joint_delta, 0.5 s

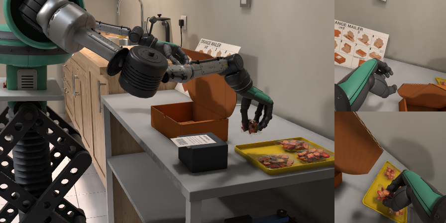R joints 55 41 -58 79 40 -57 37, 626 -235 867, 1 0 -100, 100 0 1, 14, tips 15 18 125, 21 47 125, 3 47 125, -13 47 121, -28 49 110. L joints 60 75 -71 103 62 -20 82, 580 270 986, 32 -70 -64, -91 -41 -1, 30, tips 15 -25 124, 21 -69 125, 4 -69 125, -12 -70 121, -27 -72 109. Torso joints 298. Base. Camera -42 -1318 1249, 32 91 -26, 94 -33 0

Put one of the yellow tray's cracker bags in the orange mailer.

R515509511521516468493497t500502500i500499499m500499500r500500500 L500500500500499500500499t500500500m500500500r500500500l500500500
